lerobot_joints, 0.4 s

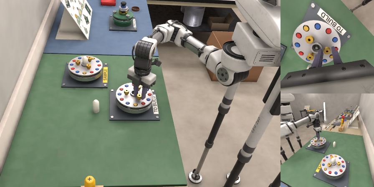R joints 61 91 -74 126 100 -102 -163, 616 8 952, 0 0 -100, -76 65 0, 29. Torso joints 600. Base. Camera 743 895 1729, -11 -75 -65, -99 7 8
{"j1.pos": 61.2, "j2.pos": 90.9, "j3.pos": -74.4, "j4.pos": 126.3, "j5.pos": 100.1, "j6.pos": -102.0, "j7.pos": -163.5, "grip.pos": 26, "t1.pos": 599.6, "forward.pos": 0.0, "left.pos": 0.0, "turn_left.pos": 0.0}

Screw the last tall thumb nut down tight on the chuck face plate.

{"j1.pos": 61.2, "j2.pos": 90.9, "j3.pos": -74.4, "j4.pos": 126.3, "j5.pos": 100.1, "j6.pos": -102.0, "j7.pos": -163.5, "grip.pos": 0, "t1.pos": 599.6, "forward.pos": -0.2, "left.pos": -0.1, "turn_left.pos": 0.0}
